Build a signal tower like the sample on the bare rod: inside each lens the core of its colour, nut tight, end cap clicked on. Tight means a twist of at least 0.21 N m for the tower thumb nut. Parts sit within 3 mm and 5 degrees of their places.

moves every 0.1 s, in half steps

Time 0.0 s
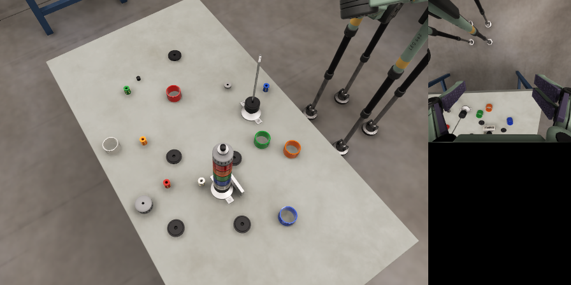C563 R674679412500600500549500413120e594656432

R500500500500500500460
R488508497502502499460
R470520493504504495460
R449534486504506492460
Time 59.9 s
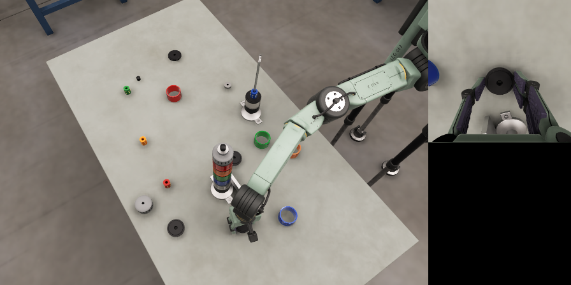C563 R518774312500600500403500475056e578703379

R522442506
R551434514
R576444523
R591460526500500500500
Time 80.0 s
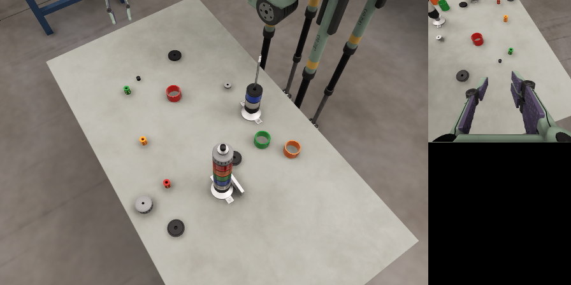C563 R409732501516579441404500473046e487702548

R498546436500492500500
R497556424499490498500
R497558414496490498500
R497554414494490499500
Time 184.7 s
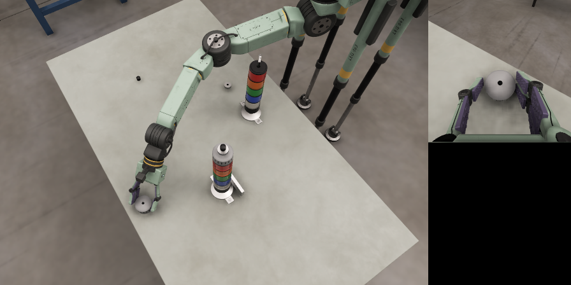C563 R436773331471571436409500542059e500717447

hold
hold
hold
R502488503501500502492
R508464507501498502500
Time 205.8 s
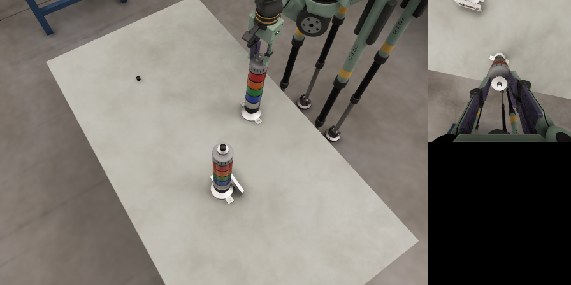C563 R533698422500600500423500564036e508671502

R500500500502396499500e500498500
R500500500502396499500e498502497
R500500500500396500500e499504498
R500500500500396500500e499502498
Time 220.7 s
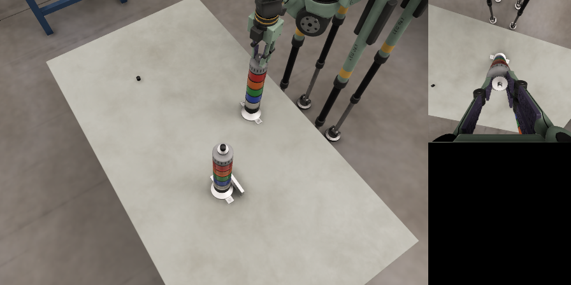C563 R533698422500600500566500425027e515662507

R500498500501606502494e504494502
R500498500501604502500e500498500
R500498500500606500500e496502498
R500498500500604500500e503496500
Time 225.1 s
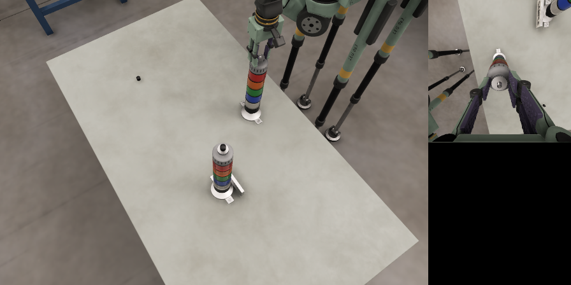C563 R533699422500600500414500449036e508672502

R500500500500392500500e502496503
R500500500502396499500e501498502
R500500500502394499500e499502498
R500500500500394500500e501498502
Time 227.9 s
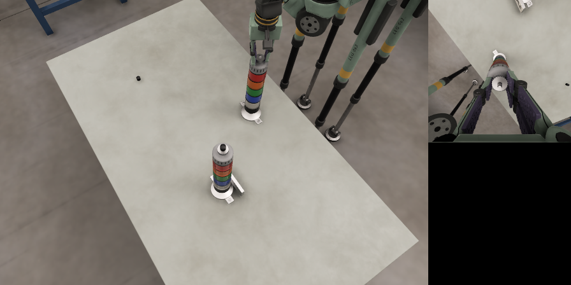C563 R533699422500600500401500511027e515662507

R498498501500608500500e503496500
R500498500501606502500e500500500
R500498500501606502500e498502497
R500498500500606500500e501498502
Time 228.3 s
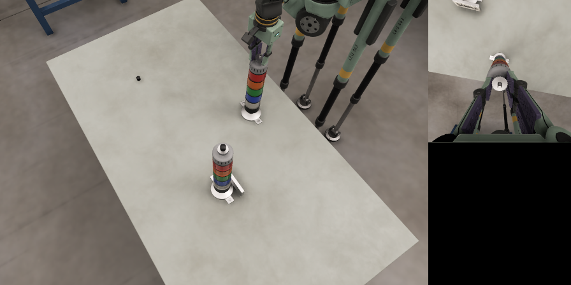C563 R533699422500600500439500579027e515662507

R498498501500606500500e501498502
R498498501500608500500e497502500
R498498501500606500500e503496500
R500498500501606502500e502496503
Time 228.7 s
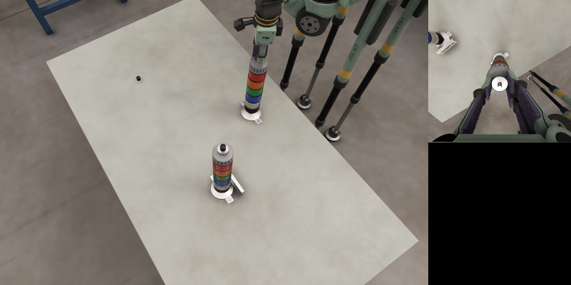C563 R533699422500600500515500599027e515661507

R500498500501606502500e505494504
R500498500500606500500e525472513
R500498500500598500500e524474514
R500498500500562500500e508490504
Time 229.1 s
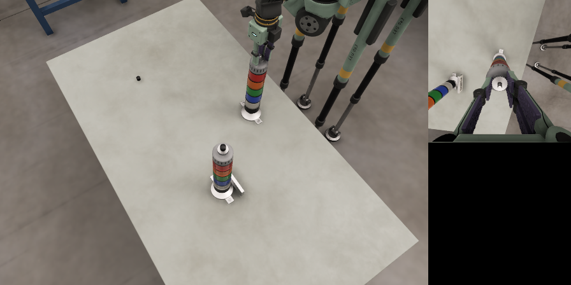C563 R533699422500600500580500561027e519658509

R500498500500524500500
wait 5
R501496502
hold
hold
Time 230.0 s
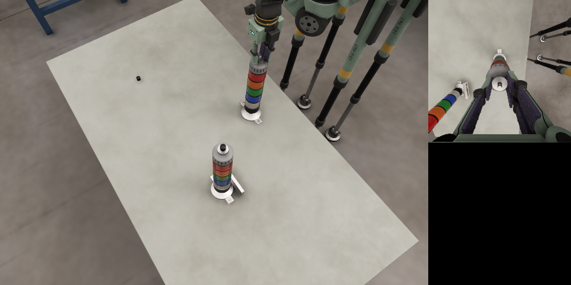C563 R533699422500600500586500552027e519657509

R501496502500454500510
R501496502500406500509e447562470
R500496500500390500500
R499500498500390500500e460552468
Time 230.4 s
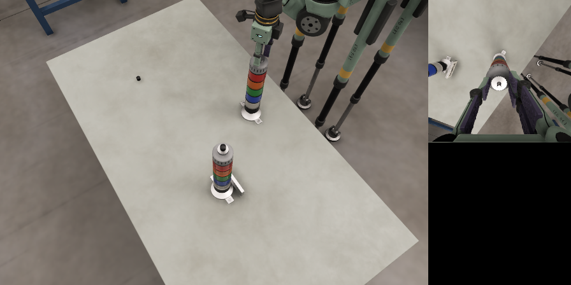C563 R533698422500600500537500593036e511667504

R502502499500388500500e477532477
R500500500501390502500e491512492
R500500500500392500500e502498499
R500500500500390500500e504494502
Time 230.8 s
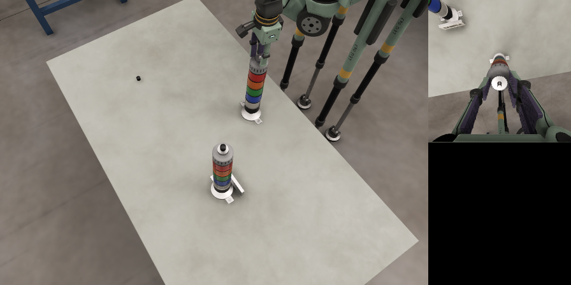C563 R533698422500600500456500590036e508671502

R500500500500390500500e499502498
R500500500500390500500e498504497
R500500500502390499500e500500500
R500500500500388500500e504494502
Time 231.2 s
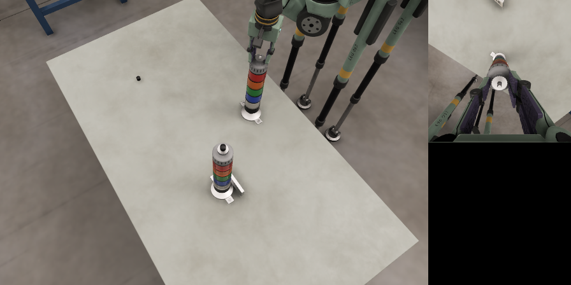C563 R533698422500600500404500528036e508672502

R500500500500390500500e504494505
R500500500500388500500e499502498
R500500500500388500500e499502498
R500500500500390500500e501498502
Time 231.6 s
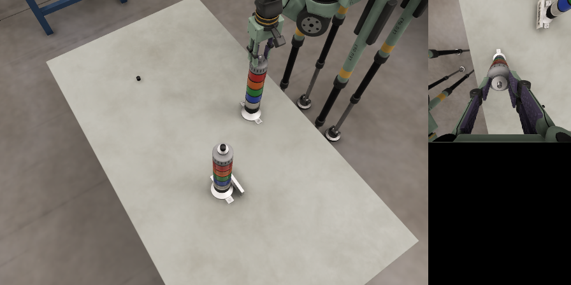C563 R533698422500600500415500448036e508671502

R500500500500390500500e505494504
R500500500502388499500e498504497
R500500500502388499500e496504495
R500500500500388500500e500498500
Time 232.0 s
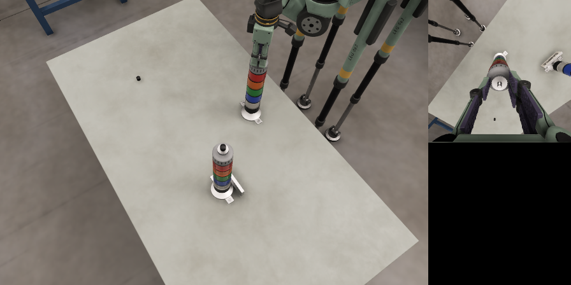C563 R533699422500600500481500402036e507672501

R500500500500392500500e504494505
R500500500500390500500e500500500
R500500500500388500500e498504497
R500500500500396500500e502498499
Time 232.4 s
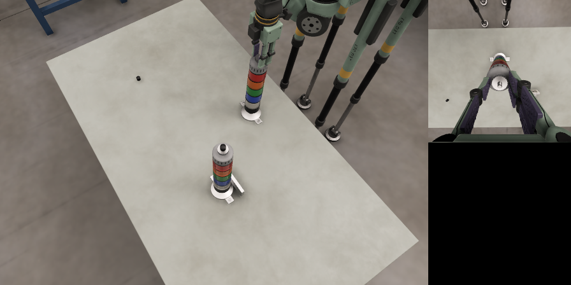C563 R533699422500600500560500420036e508672502

R500500500500420500500e500500500
R500500500500448500500e501498502
R500500500500460500500e505494504
R500500500500464500500
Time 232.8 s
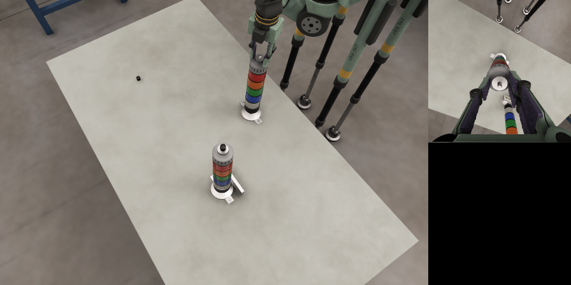C563 R533699422500600500587500450036e508671502

R500500500500464500500e491512492
R500500500500476500487e500498500
R500500500500526500500
R501500502500580500500e543442533
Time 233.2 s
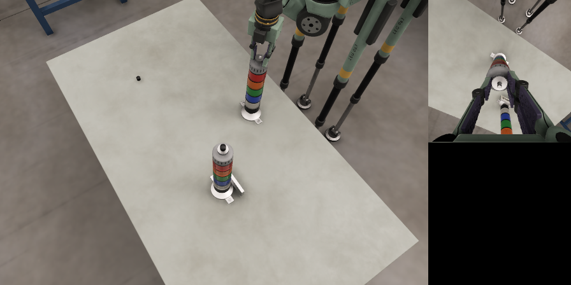C563 R533699422500600500584500446028e509670503

R500500500500604500500
R500500500500608500500e529466518
R500500500500612500500e505494504
R500500500500608500494e496504498
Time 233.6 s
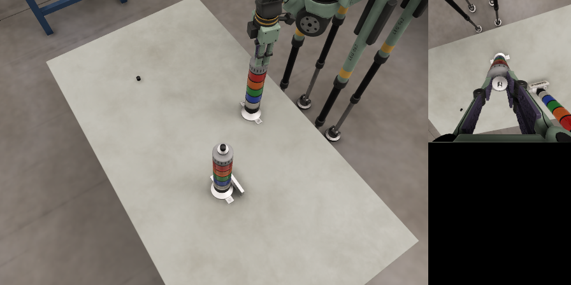C563 R533699422500600500518500402027e515662507

R500500500500610500500e501498502
R500500500498610501500e504496502
R500500500498608501500e500500500
R500500500500610500500e498502497
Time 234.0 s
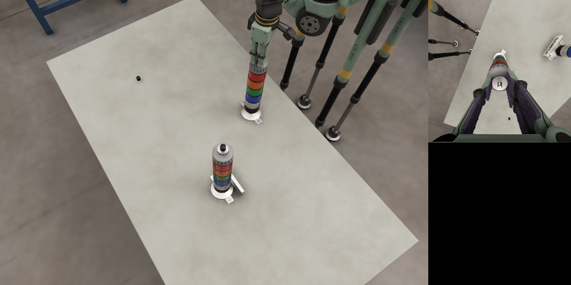C563 R533699422500600500440500420027e515662507

R500500500500612500500e498504497
R500500500500606500500e495508496
R500500500500578500500e500500500
R500500500500552500500
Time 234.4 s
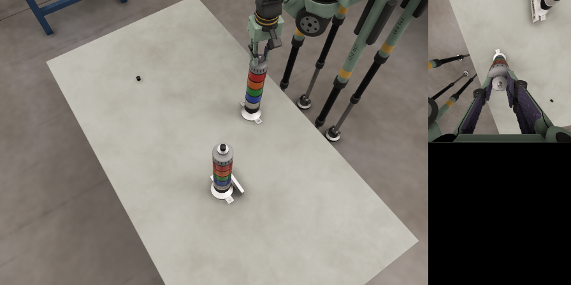C563 R533699422500600500403500474027e515662507

R500500500500540500500e505494504
R500500500500536500500e495506496
R500500500500536500500e499500498
R500500500500542500500e500500500
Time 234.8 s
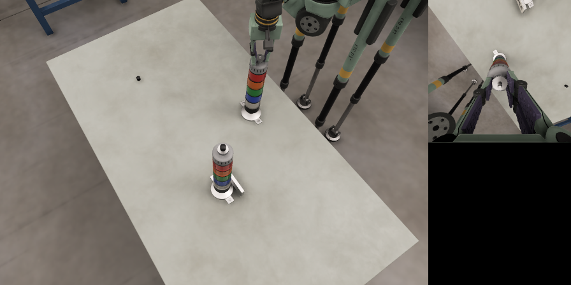C563 R533699422500600500400500503027e515661507

R500500500500568500500e496504498
R500500500500588500500e496506498
R500500500501574502500e494506499
R500500500501552502500
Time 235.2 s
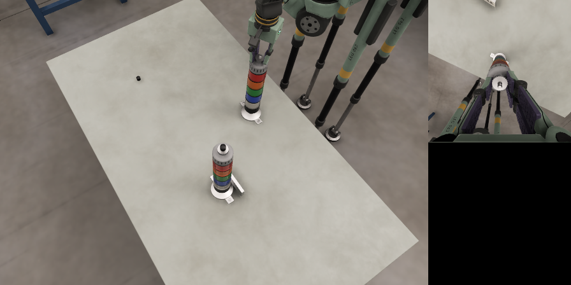C563 R533699422500600500416500554027e515662507

R500500500500540500500e511486507
R500500500500536500500e505494504
R500500500500536500500e496506498
R500500500500542500500e497504500
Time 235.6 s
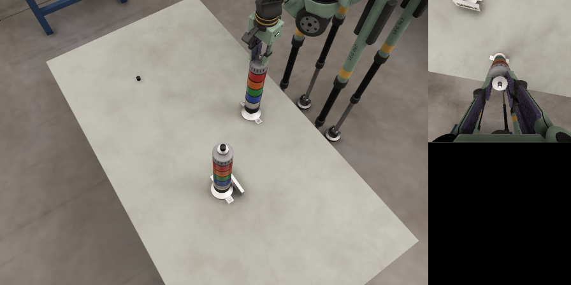C563 R533699422500600500435500576027e515661507

R501500502500566500500e500502500
R501500502500588500500e500502500
R501500502500578500500e496504498
R501500502500552500500e493506498
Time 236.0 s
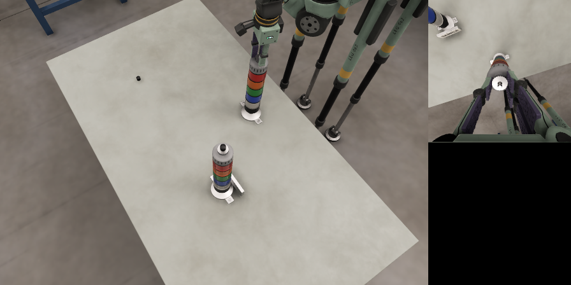C563 R533699422500600500483500599028e515662507

R498500501500538500500e500500500
R500500500500494500500e500500500
R500500500500480500500
hold
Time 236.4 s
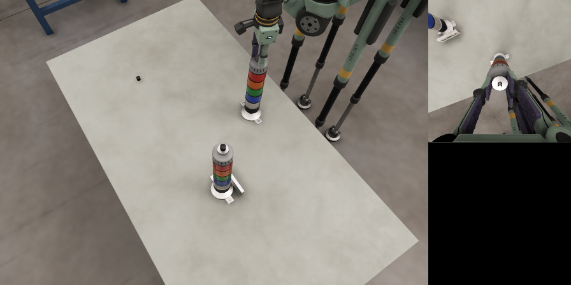C563 R533699422500600500485500599027e515662507

hold
hold
R500500500500500500490
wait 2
R500500500500512500500
R500500500500526500500e504496502
R501500502500536500500e496506498
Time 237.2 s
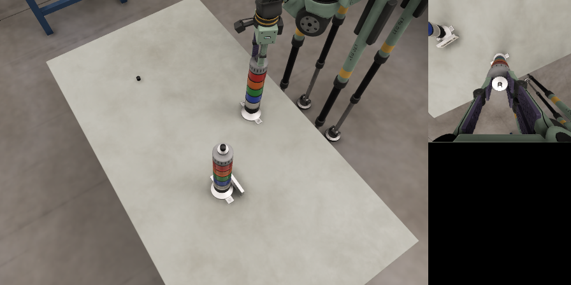C563 R533699422500600500497500600027e515661507

R501500502500538500500
R500500500500538500500e500498500
R500500500500534500500e491510495
R502500499500522500500
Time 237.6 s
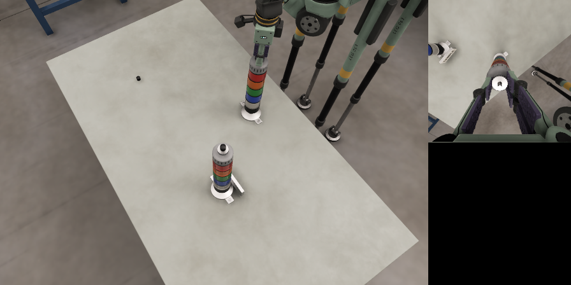C563 R533699422500600500522500597027e515662507

hold
hold
R500500500500506500500
R500500500500512500500
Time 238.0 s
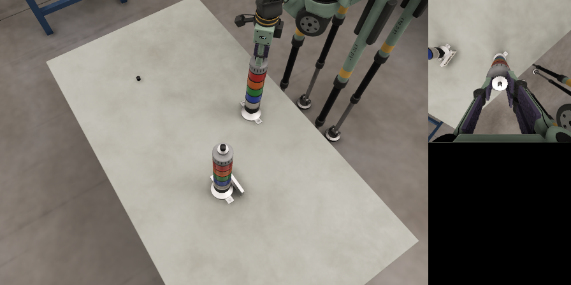C563 R533699422500600500526500597027e515662507

hold
hold
R500498500499508498500
R501498502499512498500
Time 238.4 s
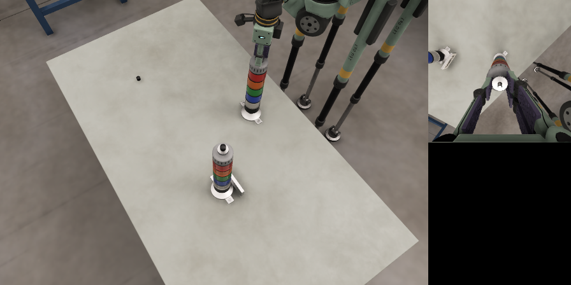C563 R533699422500600500531500595027e516661508

R501498502500508500500
hold
hold
R501498502500508500500e494506492
R501498502500512500500e489512493
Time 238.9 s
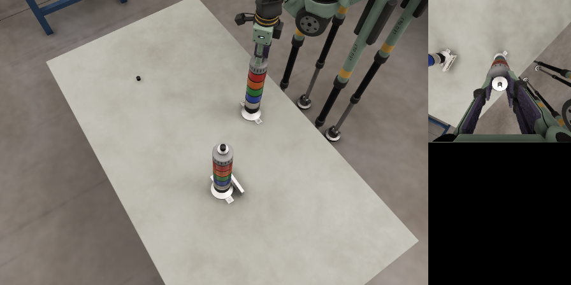C563 R533699422500600499535501594027e516661508

hold
R503498500502504499500
hold
hold
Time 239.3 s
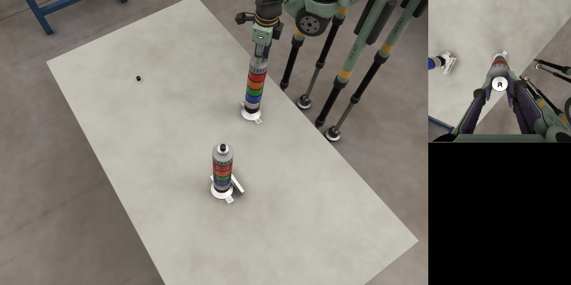C563 R533699422500600500538500592027e515662507

R501498502500506500500
R501498502500510500500
R501498502500510500500
hold
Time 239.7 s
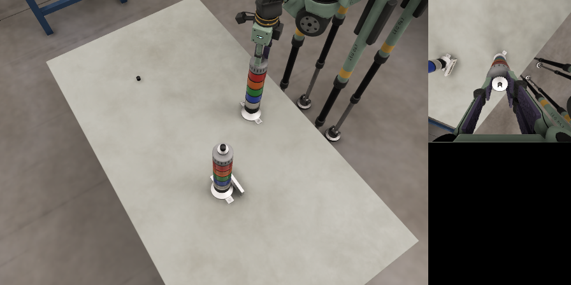C563 R533699422500600500542500591027e516661507

hold
R501498502500462500510
R501498502500422500509
R500498500500406500500
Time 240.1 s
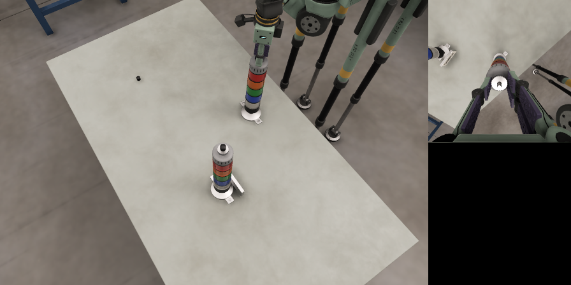C563 R533699422500600499516501599034e512666505

R500500500502404499500e470540475
R500500500502406499500e489516489
R500500500500404500500e494508495
R500500500500406500500e500500500
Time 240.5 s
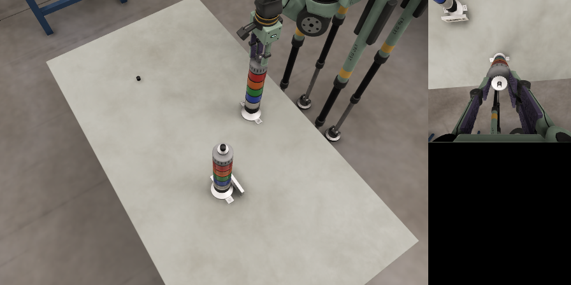C563 R533699422500600500447500585036e508671502

R500502500500404500500e503496500
R500500500500404500500e504496502
R500500500500418500487e502496503
R500500500500486500500
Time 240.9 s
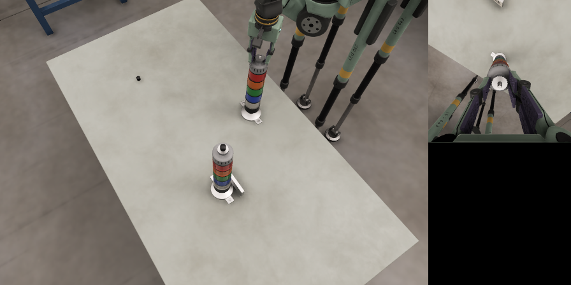C563 R533699422500600500406500533036e508671502

R500500500500562500500
R501500502500596500500
R500498500500604500500e527466519
R500498500500604500500e508490504
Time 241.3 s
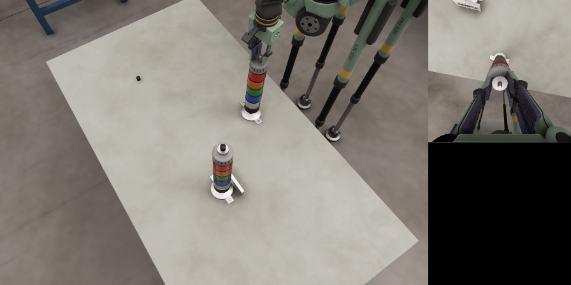C563 R533699422500600500439500579028e515662507

R498498501500604500493e501500502
R501498502500604500504e499502498
R501500502501602502500e500500500
R501500502501604502500e499500498
